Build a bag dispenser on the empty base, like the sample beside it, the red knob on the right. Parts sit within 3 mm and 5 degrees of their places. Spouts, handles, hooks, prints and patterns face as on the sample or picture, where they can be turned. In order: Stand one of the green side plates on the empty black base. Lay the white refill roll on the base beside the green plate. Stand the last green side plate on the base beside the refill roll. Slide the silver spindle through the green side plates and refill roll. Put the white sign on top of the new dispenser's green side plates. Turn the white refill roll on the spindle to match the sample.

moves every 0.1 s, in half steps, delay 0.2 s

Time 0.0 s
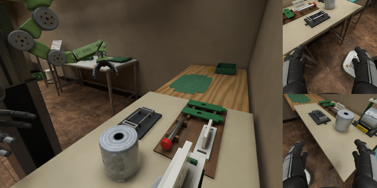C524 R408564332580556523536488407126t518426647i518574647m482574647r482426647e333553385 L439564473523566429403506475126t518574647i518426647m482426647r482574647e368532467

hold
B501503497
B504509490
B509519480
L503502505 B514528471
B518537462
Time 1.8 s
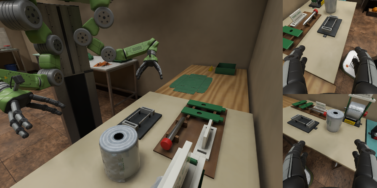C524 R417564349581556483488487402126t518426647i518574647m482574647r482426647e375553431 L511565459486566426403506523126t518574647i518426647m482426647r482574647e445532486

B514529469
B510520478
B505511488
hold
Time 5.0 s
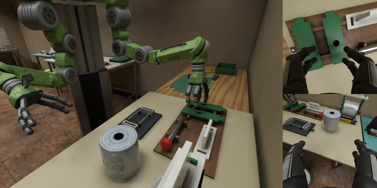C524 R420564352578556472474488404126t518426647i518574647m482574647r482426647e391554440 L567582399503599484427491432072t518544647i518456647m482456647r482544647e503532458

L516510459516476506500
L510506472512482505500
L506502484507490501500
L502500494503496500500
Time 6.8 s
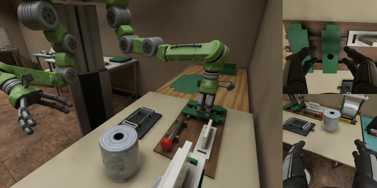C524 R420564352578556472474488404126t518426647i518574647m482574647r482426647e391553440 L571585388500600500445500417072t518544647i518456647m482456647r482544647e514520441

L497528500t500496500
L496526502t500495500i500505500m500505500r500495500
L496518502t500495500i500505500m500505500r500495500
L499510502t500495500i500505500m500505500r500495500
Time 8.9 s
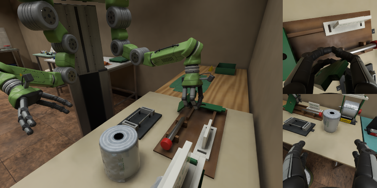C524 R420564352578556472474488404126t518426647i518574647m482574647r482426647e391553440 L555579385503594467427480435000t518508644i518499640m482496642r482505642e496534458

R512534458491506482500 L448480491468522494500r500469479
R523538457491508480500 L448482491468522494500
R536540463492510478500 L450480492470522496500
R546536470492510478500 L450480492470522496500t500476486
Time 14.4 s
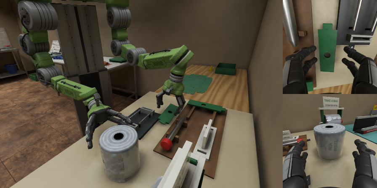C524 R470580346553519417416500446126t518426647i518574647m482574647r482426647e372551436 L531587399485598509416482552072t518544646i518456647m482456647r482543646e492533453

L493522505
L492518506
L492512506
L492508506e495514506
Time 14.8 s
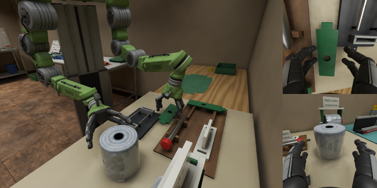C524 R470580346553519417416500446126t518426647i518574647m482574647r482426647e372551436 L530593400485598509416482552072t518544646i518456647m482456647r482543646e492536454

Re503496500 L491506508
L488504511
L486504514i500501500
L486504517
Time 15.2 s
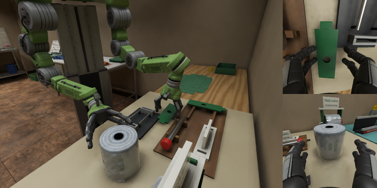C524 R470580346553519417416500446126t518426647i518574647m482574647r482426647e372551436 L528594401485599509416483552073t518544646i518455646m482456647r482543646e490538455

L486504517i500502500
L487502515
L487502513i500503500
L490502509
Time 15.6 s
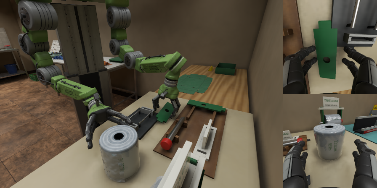C524 R470580346553519417416500446126t518426647i518574647m482574647r482426647e372551436 L526594403486599509416483552073t518544646i518455646m482456646r482543646e488539458

L494502508
L496502505499500502500
L502502507490500497500i500503500m500502500
L506500508481500489500i500503500
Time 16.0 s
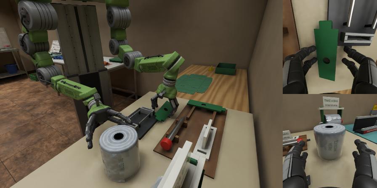C524 R470580346553519417416500446126t518426647i518574647m482574647r482426647e372551436 L525594405486599509416483552072t518544646i518455646m482455646r482543646e487539460

L509496510477498486500i500502500
L509492508479498488500m500499500e478528533
L506496505488500493500i500499500
Li500498500
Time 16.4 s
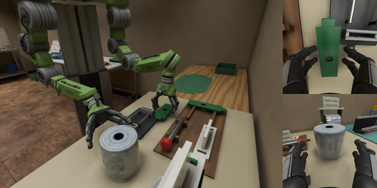C524 R470580346553519417416500446126t518426647i518574647m482574647r482426647e372551436 L527594406493600496415496553070t518544646i518458646m482457646r482543646e483543466

hold
L500500500500500500500
L499498502
L497500503500498500500
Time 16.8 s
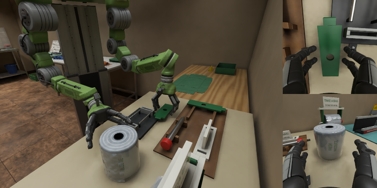C524 R470580346553519417416500446126t518426647i518574647m482574647r482426647e372551436 L527594406495600492415500553071t518544646i518457646m482456646r482543646e481546468

L496502502t500497500i500503500m500503500r500497500
L496506502500496500500t500495500i500505500m500505500r500495500
L496508502499494502500t500495500i500505500m500505500r500495500
L496508502499494502500t500495500i500505500m500505500r500495500
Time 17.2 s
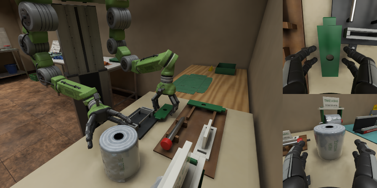C524 R470580346553519417416500446126t518426647i518574647m482574647r482426647e372551436 L527594406495600492415500552069t518542646i518457646m482457646r482542646e481546469

L496504502500496500500t500495500i500505500m500505500r500495500
L496502502t500495500i500505500m500505500r500495500
Lt500495500i500505500r500495500
Lt500495500i500505500m500505500r500495500
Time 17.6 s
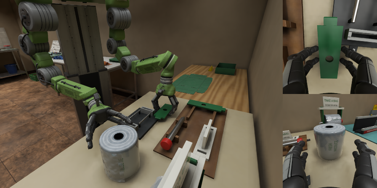C524 R470580346553519417416500446126t518426647i518574647m482574647r482426647e372551436 L527595406495600492413500549057t518536646i518463646m482462646r482536646e481546469

Lt500501500i500499500m500505500r500495500
Lt500499500i500502500m500501500r500499500
L497500503t500487497i500519496m500518497r500483496
L499494502499500502500t500475493i500535489m500534490r500466489
L499484502496500502500t500468488i500545481m500545482r500456481
L500466497492500504500
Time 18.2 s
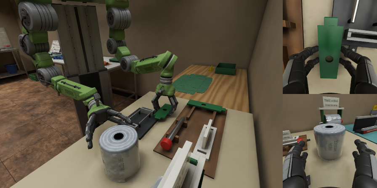C524 R470580346553519417416500446126t518426647i518574647m482574647r482426647e372551436 L526595406495600492413500549051t518532646i518466646m482465646r482532646e481546469

R499498502 L498452493486500507500
L496442489479500513500
L492442485473502517500t500470489
L487444479469502518500
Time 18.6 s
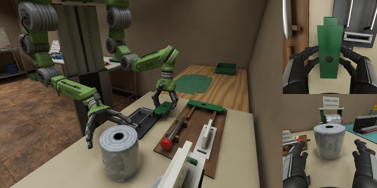C524 R470580346553519417416500446126t518426647i518574647m482574647r482426647e372551436 L526588404491598484413500549049t518531646i518466646m482466646r482531646e481544470

L481448476468502520500
L475452474468502520500
L470458470468502520500
L466464469466502522500
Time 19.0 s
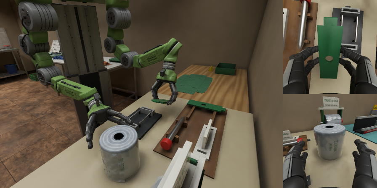C524 R470580346553519417416500446126t518426647i518574647m482574647r482426647e372551436 L523576399477590463414499550049t518531646i518466646m482466646r482531646e482541472

L463466469465502520500
L457470470466502519500
L457474470466502519500
L456476469466502522500
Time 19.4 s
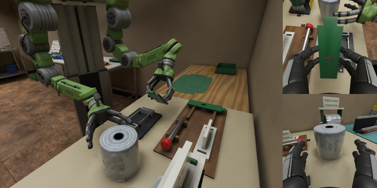C524 R470580346553519417416500446126t518426647i518574647m482574647r482426647e372551436 L515568392464574443415499552049t518531646i518466646m482466646r482531646e480541474

L455480470466502522500
L455484473465502520500
L455490473466502519500
L454494474468502520500
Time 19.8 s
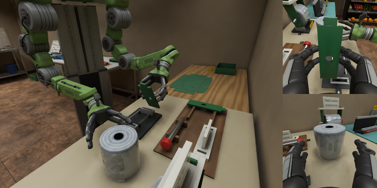C524 R470580346553519417416500446126t518426647i518574647m482574647r482426647e372551436 L505563384454553429416499554049t518531646i518466646m482466646r482531646e477544477

L452496476468502520500
L453502479468502520500
L451508480468500520500
L457514483469500518500
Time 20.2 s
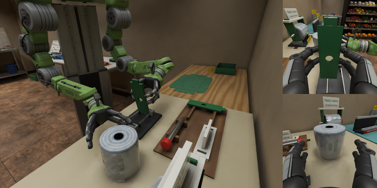C524 R470580346553519417416500446126t518426647i518574647m482574647r482426647e372551436 L497562379448531421416499555049t518531646i518466646m482466646r482531646e472549480

L462514486474500515500
L472512490483500512500
L481508495489500507500
hold
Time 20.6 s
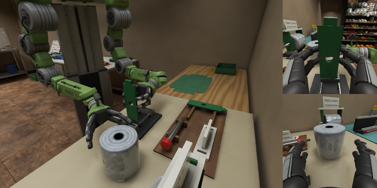C524 R470580346553519417416500447126t518426647i518574647m482574647r482426647e372551436 L487564375445504417417500555049t518531646i518466646m482466646r482531646e469553483

hold
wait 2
L497500500
hold
L497502500
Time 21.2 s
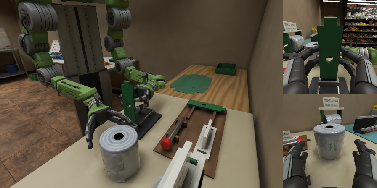C524 R470580346553519417416500446126t518426647i518574647m482574647r482426647e372551436 L485564374445500417417500555049t518531646i518466646m482466646r482531646e469553483

L497506500499500502500
L497510500
L498514499
L498518499
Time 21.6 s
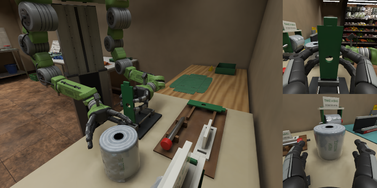C524 R470580346553519417416500446126t518426647i518574647m482574647r482426647e372551436 L485565374445500417417500555049t518531646i518466646m482466646r482531646e469554483

L499522502
L497524503
L497528503503500500500
L499536502
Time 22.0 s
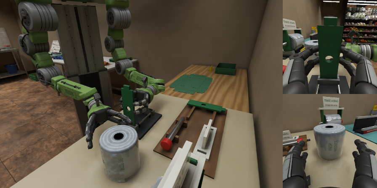C524 R470580346553519417416500446126t518426647i518574647m482574647r482426647e372551436 L485569373445499417417500555049t519531646i518466646m482466646r482531646e469554482

L499538502
L497536500
L497532500
L499524502
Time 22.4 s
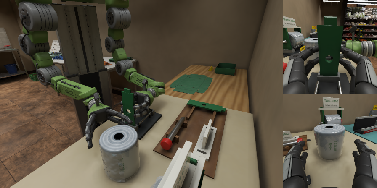C524 R470580346553519417416500446126t518426647i518574647m482574647r482426647e372551436 L485573373445499417417500555049t519531646i518466646m482466646r482531646e470555482

L497526503
hold
hold
R506504492 Lt500484496i500524494m500523494r500477494
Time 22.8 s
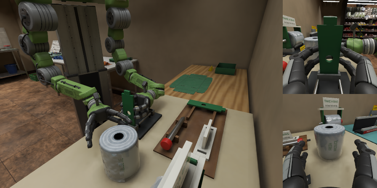C524 R470580347553519417416500446126t518426647i518574647m482574647r482426647e372551436 L485574373445499417417500555049t519531646i518466646m482466646r482531646e471556481

R511506483 L497522503t500499500i500500501m500500501r500499500
R520512470 L499518502t500501500i500499500m500499500r500501500
R527516458t500503500i500497500m500497500r500503500 L499510502t500501500i500499500m500499500r500501500
R531518453t500505500i500495500m500495500r500505500 L500494500t500502500i500500499m500500499r500502500
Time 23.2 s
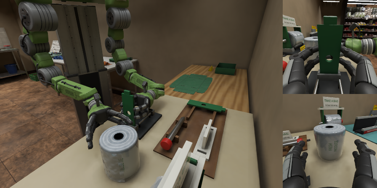C524 R471580345553519417416500446126t518426647i518574647m482574647r482426647e374552435 L485575373445499417417500555051t520532646i518465647m482465646r482532646e471556481

R530518455 L499488502t500502500i500498500m500499500r500502500
R522516464t500504500i500496500m500496500r500504500 L502486507t499509500i500492500m500492500r500510500
R517510473t500503500i500496500m500496500r500504500 L508488515t499512500r500511500
R510508485t500503500i500496500m500496500r500504500 L519492524504498501500t499508500i500495500m500495500r500508500
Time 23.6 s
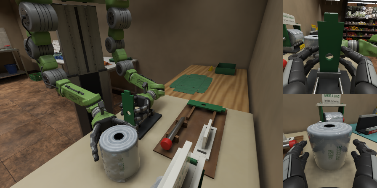C524 R477584337552519417415500447124t518430647i518570647m482570647r482430647e383555430 L485576373445500417417499555055t519535646i518463646m482463646r482534646e470556482

R506502492t500503500i500496500m500496500r500504500 L531494528509496502500t500502500r500503500
R501502498t500503500i500496500m500496500r500504500 L545496530516490503500
Rt500503500i500499500m500501500r500504500 L555498528520486504500
Rt500503500i500501500m500501500r500499500 L558502524525484505500
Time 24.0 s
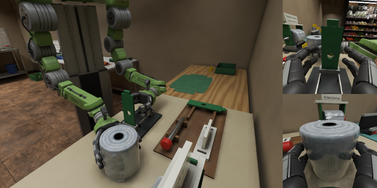C524 R480586331553519417416500446114t518434647i518565647m482565647r482435647e387555428 L488574377446502416416497554072t518545646i518457647m482456646r482544647e469555483

Rt500503500 L560502521526484506500
Rt500505501i500489502m500489502r500510502 L559502520526482506500
Rt500518502i500468502m500469502r500531501 L556502518527482505500
R497496500t500531500i500450497m500450497r500548496 L553502518527482505500
